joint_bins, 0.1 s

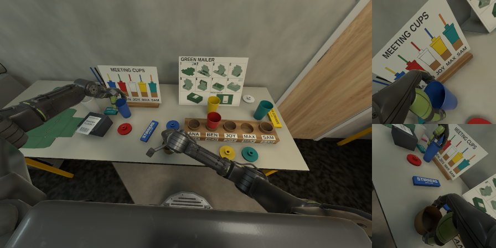R joints 28 3 -64 103 4 -82 39, 385 109 46, 0 0 -100, 87 49 0, 67, tips 15 5 124, 24 87 126, 6 87 125, -10 40 66, -22 39 60. L joints 73 58 -87 68 81 -38 7, 607 421 105, 0 1 -100, -99 11 0, 67, tips 15 -4 125, 24 -86 126, 6 -86 126, -10 -40 66, -21 -40 59. Torso joints 473. Base. Head 3 54. Camera 97 7 632, 59 3 -81, 5 -100 0

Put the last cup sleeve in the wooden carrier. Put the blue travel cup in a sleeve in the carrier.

128 128 128 128 128 128 128 131 129 133 128 127 126 128 128 126 128 128 128 128 129 128 128 128 128 128 128 128 128 128 135 128 123 128 128 130 128 128 130 128 128 128 127 128 128 126 128 128 128 128 128 128
